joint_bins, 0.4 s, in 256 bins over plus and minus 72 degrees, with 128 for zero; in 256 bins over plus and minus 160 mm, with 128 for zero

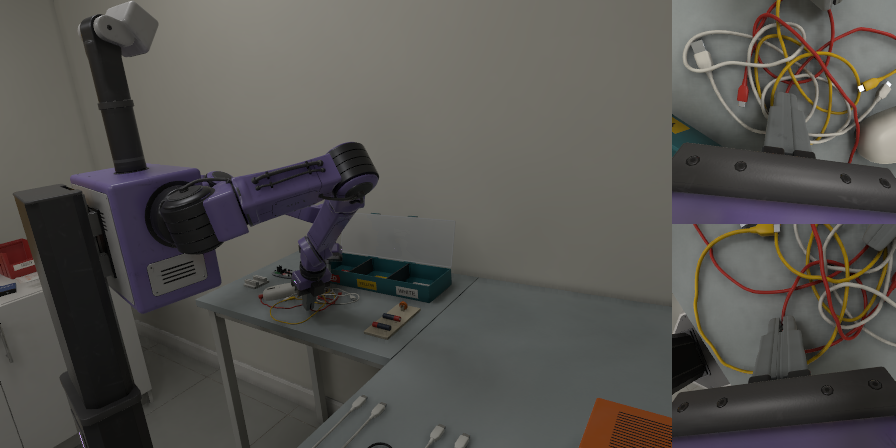R joints 102 25 45 109 81 26 -5, 426 -12 28, 8 44 -89, 99 -17 0, 2. L joints 83 10 64 49 107 90 -142, 535 47 31, -39 -30 -87, -62 79 0, 0. Torso joints 760. Base. Camera -226 -1012 573, 59 76 -26, 76 -64 -12

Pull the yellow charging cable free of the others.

129 128 128 129 127 128 130 0 132 133 128 132 127 128 128 0 128 128 128 128
